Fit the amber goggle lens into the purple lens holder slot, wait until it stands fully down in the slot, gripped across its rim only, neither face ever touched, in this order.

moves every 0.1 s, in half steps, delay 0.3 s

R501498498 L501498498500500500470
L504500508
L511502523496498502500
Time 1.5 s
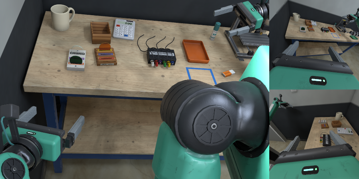C546 R601626465407529477473492596110e684650400 L475632349524534591597489479110e529664258

L517504545492496501500
L521506562487494501500
L521508577486492502500e455506522
L520508588485492504500e438508534
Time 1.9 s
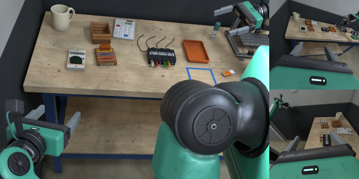C546 R601626465407529477473492596110e684650400 L476633353523537590597489480080e529664258

L518510595483492503500e422506542
L512512595484492501500
L509510593484492501500
L507510589483492503500e415502577
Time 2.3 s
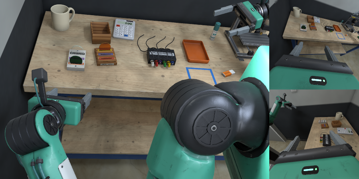C546 R601626465407529477473492596110e684650400 L481635371518547586598489486080e519665262

L506512584486492502500e458536620
L506512576487494501500e505564660
L507510572487494501500e525556664
L506510576486494502500e528536656
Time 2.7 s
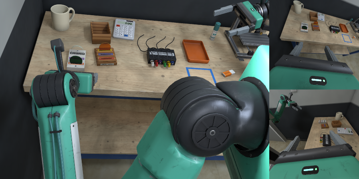C546 R600626465407529477473492596110e684650400 L483639392512558581599489493080e500666276

L507512586484494501500e524520651
L508514595483494503500e521506641
L510514596483492503500e522496627
L511516594483492503500e521488614
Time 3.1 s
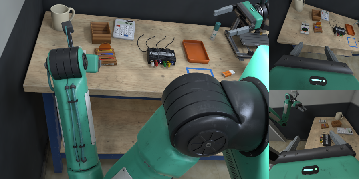C546 R601626466407529477473492596110e684650400 L484642409508566575599490499080e503677310

L511518594483492503500e524484604
L511518594483492503500e529480600
L513520591484494501500e551478604
L518524592484494501500e573474604
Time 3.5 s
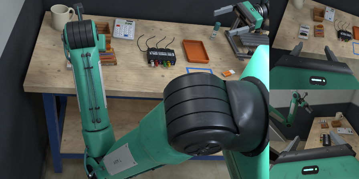C546 R601626466407529477473492596110e684650400 L485647431502575566600492506080e508677339

L520526591483492503500e582468601
L523528588483492503500e585462594
L525532588483492503500e584456585
L526534580485494504500e576454572
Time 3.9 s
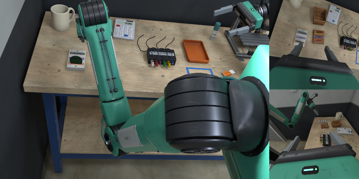C546 R601626466407529477473492596110e684650400 L487653452498583555599494512080e519672362

L524534569486494502500e565454560
L520532551489494502500e553462546
L513526534493496503500e541470532
L507518517497498500500e526482519
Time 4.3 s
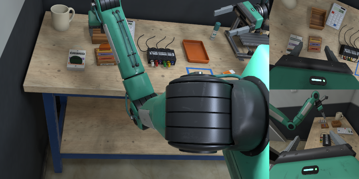C546 R601626466407529477473492596110e684650400 L492660471494590544598498518080e536662381

Le510492507
hold
hold
hold
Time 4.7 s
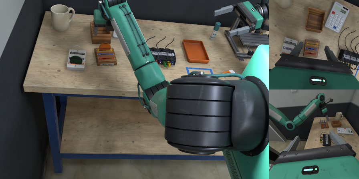C546 R601626466407529477473492596110e684650400 L494665479492592539598500521080e546656389

hold
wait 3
L497510500
L495522504
L494536505500498500500
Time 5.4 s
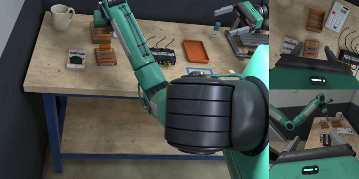C546 R601626466407529477473492596110e684650400 L494665478492592539598500521080e546656389

L495544504
L496546502
L499546502500498500496
L500538500
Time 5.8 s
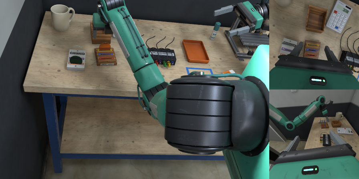C546 R601626465407529477473492596110e684650400 L493670479492592539598500521080e546657388

L500530497500500500496
L500520497
L501510498502500501496
L501502498
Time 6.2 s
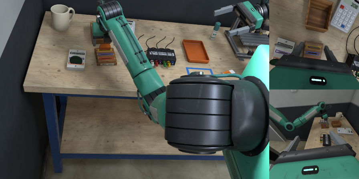C546 R601626465407529477473492596110e684650400 L493680480491592539597500522076e546659385

L501500498500500500497
hold
L500496497500500500496
L500496497
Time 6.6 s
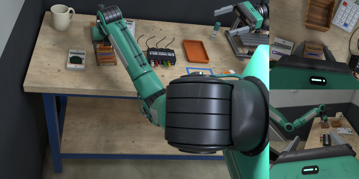C546 R601626465407529477473492596110e684650400 L493683480491591539597500522069e547660384

L501498498500500500496
hold
L500498497500500500496
hold
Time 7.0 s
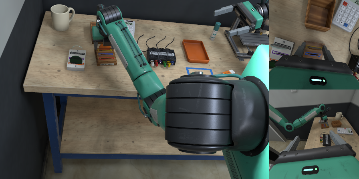C546 R601626466407529477473492596110e684650400 L493683480491592539597500522062e547660384

L500498497500500500496
hold
L501498498500500500496
hold
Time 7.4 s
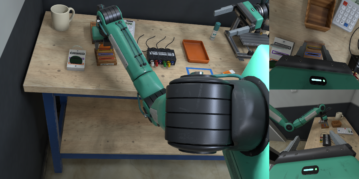C546 R601626466407529477473492596110e684650400 L493683480491592539597500522054e547660384

hold
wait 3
L500484497
L500470497e491494509
L500460497e490490510
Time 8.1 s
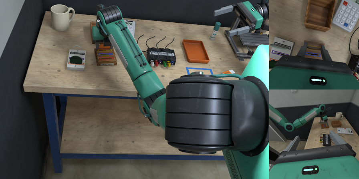C546 R601626466407529477473492596110e684650400 L493683480491592539597500522049e547660384

L495456494500502500500
L477454484500504500500
L460458473500508500500e484488515
L443470463500510500500e485488514
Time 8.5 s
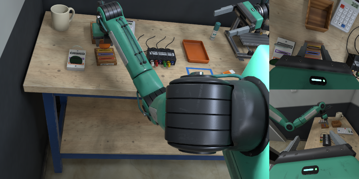C546 R601626466407529477473492596110e684650400 L493678480491592539597500522049e546659385

L434484457500510500500
L430496454500508500500
L430506454500508500500
L441518459500508500500
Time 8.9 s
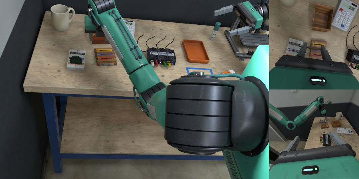C546 R601626465407529477473492596110e684650400 L484670475493592539599500517049e543657388

L453526469500508500500
L471532482
L485534489
L496526495
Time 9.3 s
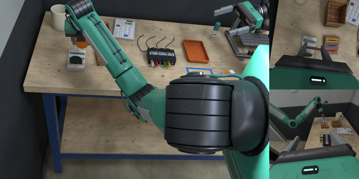C546 R601626465407529477473492596110e684650400 L470671465496592539599500511049e534658385

L501514498
L502506497
hold
hold
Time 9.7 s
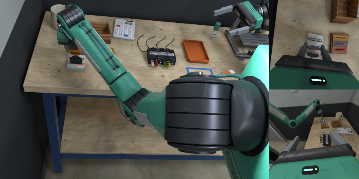C546 R601626466407529477473492596110e684650400 L465678462497592539600500509049e532661383

hold
hold
hold
L503496500
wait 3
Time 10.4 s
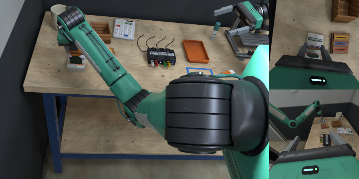C546 R601626465407529477473492596110e684650400 L465679462497592539600500509049e532661382

L501500498
L504504498502502501500
L505506496
L504506495
L502504497e494502495
L501504498
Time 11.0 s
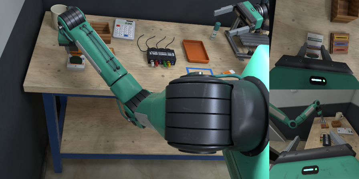C546 R601626466407529477473492596110e684650400 L466680462497592540600500508049e532661382

L500504500
L501504498
L501506498
L501504498
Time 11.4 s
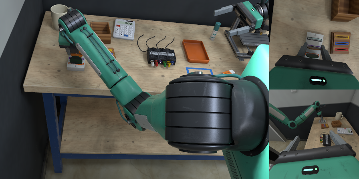C546 R601626465407529477473492596110e684650400 L466681462497592540600500508049e532662380

L501504498
L501504498
L501502498
L501502498
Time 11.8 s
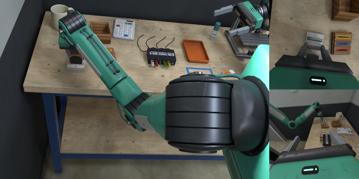C546 R601626466407529477473492596110e684650400 L466683462497592540600500508049e532663380

hold
L501502498
L501504498
L501498498
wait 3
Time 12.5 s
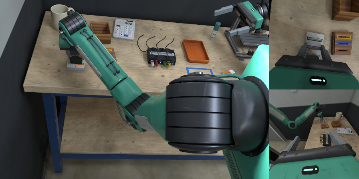C546 R601626465407529477473492596110e684650400 L466684462496591540600501508049e533663380

hold
hold
L500498497500500500517
hold
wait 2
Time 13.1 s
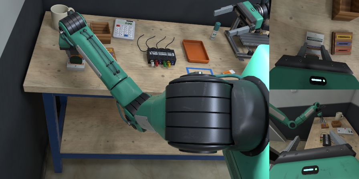C546 R601626465407529477473492596110e684650400 L466684462497592540600500508049e533663380

L501498498500500500504
L501496498
L501490498500500500504
L501480498
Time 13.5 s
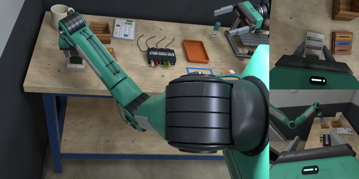C546 R601626465407529477473492596110e684650400 L466684462497592540600500508066e532663380

L501466496500500500506
L501446488
L501430481
L502418470
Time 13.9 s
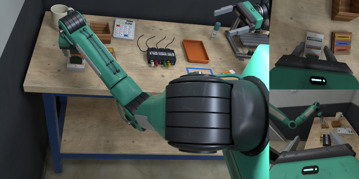C546 R601626465407529477473492596110e684650400 L466682462497592540600500508074e532662380

L504416461
L503430465e487490511
L502452474e486492505
L501476486
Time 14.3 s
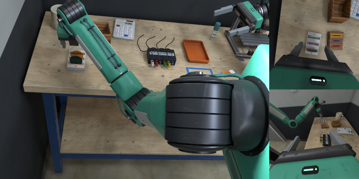C546 R601626466407529477473492596110e684650400 L466668459497592540600500508080e532660383

hold
hold
hold
hold
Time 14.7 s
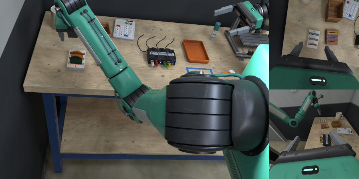C546 R601626465407529477473492596110e684650400 L467657453496592540600500508080e530658385

hold
hold
hold
hold
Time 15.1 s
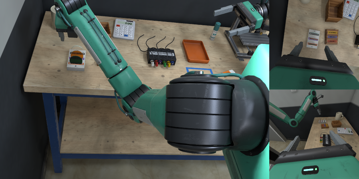C546 R601626466407529477473492596110e684650400 L467657453497592540600500508080e530658385

hold
hold
hold
hold
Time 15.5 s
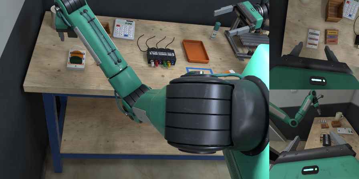C546 R601626465407529477473492596110e684650400 L467657453497592540600500508080e530658385

hold
hold
hold
hold
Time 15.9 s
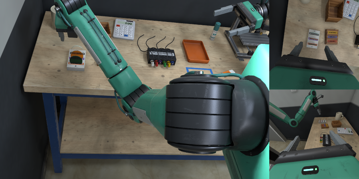C546 R601626465407529477473492596110e684650400 L467657453497592540600500508080e530658385

hold
hold
hold
hold
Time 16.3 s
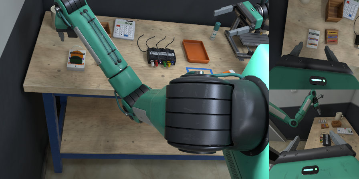C546 R601626465407529477473492596110e684650400 L467657453497592540600500508080e530658385

done
